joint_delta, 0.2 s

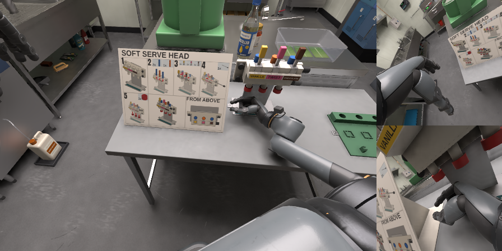R joints -25 57 -5 100 9 13 121, 526 -419 57, 60 76 -27, 79 -62 1, 5, tips 16 32 124, 25 61 125, 6 44 75, -13 40 67. L joints 92 78 -50 107 -89 91 -140, 484 134 391, -5 6 -100, -98 19 6, 96, tips 17 13 122, 29 -106 123, 6 -107 125, -18 -107 121. Torso joints 603. Base. Head -24 50. Camera 122 -33 554, 59 -26 -76, -41 -91 0

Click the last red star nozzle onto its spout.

R408502549529501542496501t500499500i500501500m500500501r500499500 L501499500499499500500500 B500500500
